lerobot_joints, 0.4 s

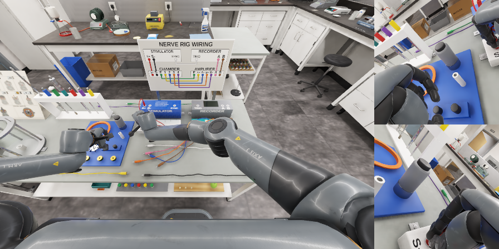R joints 72 -8 -102 44 26 -29 77, 601 273 57, 21 10 -97, 75 62 22, 0, tips 14 39 123, 23 45 123, 6 58 126, -14 43 56. L joints 68 105 -117 132 13 -46 113, 437 388 113, -1 0 -100, -89 -46 1, 9, tips 17 -28 108, 25 -64 109, 6 -44 75, -13 -40 66. Torso joints 715. Base. Head 0 52. Camera 122 -1 664, 62 0 -79, 0 -100 0
{"right_j1.pos": 72.2, "right_j2.pos": -7.7, "right_j3.pos": -101.6, "right_j4.pos": 44.2, "right_j5.pos": 26.5, "right_j6.pos": -28.8, "right_j7.pos": 76.5, "right_grip.pos": 0, "right_thumb_x.pos": 13.6, "right_thumb_y.pos": 39.1, "right_thumb_z.pos": 122.9, "right_index_x.pos": 23.3, "right_index_y.pos": 44.8, "right_index_z.pos": 122.9, "right_middle_x.pos": 5.6, "right_middle_y.pos": 58.1, "right_middle_z.pos": 126.3, "right_ring_x.pos": -13.6, "right_ring_y.pos": 43.2, "right_ring_z.pos": 56.4, "left_j1.pos": 68.2, "left_j2.pos": 105.3, "left_j3.pos": -117.2, "left_j4.pos": 132.2, "left_j5.pos": 13.1, "left_j6.pos": -46.0, "left_j7.pos": 113.4, "left_grip.pos": 9, "left_thumb_x.pos": 17.5, "left_thumb_y.pos": -28.3, "left_thumb_z.pos": 107.9, "left_index_x.pos": 25.5, "left_index_y.pos": -64.0, "left_index_z.pos": 109.2, "left_middle_x.pos": 5.6, "left_middle_y.pos": -43.6, "left_middle_z.pos": 74.6, "left_ring_x.pos": -13.1, "left_ring_y.pos": -40.1, "left_ring_z.pos": 66.5, "t1.pos": 715.4, "forward.pos": 0.0, "left.pos": 0.0, "turn_left.pos": 0.0, "pan.pos": 0.0, "tilt.pos": 51.9}

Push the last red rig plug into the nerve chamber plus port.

{"right_j1.pos": 72.0, "right_j2.pos": -8.2, "right_j3.pos": -101.9, "right_j4.pos": 43.2, "right_j5.pos": 27.8, "right_j6.pos": -28.4, "right_j7.pos": 75.5, "right_grip.pos": 0, "right_thumb_x.pos": 20.5, "right_thumb_y.pos": 66.2, "right_thumb_z.pos": 109.9, "right_index_x.pos": 22.3, "right_index_y.pos": 35.8, "right_index_z.pos": 117.9, "right_middle_x.pos": 5.6, "right_middle_y.pos": 38.7, "right_middle_z.pos": 116.2, "right_ring_x.pos": -13.5, "right_ring_y.pos": 43.3, "right_ring_z.pos": 56.4, "left_j1.pos": 68.3, "left_j2.pos": 105.0, "left_j3.pos": -117.2, "left_j4.pos": 131.8, "left_j5.pos": 13.6, "left_j6.pos": -45.8, "left_j7.pos": 113.1, "left_grip.pos": 9, "left_thumb_x.pos": 17.6, "left_thumb_y.pos": -27.7, "left_thumb_z.pos": 108.0, "left_index_x.pos": 25.7, "left_index_y.pos": -64.0, "left_index_z.pos": 109.1, "left_middle_x.pos": 5.6, "left_middle_y.pos": -44.3, "left_middle_z.pos": 75.0, "left_ring_x.pos": -13.3, "left_ring_y.pos": -39.9, "left_ring_z.pos": 66.1, "t1.pos": 714.6, "forward.pos": 0.0, "left.pos": 0.0, "turn_left.pos": 0.0, "pan.pos": 0.0, "tilt.pos": 51.9}
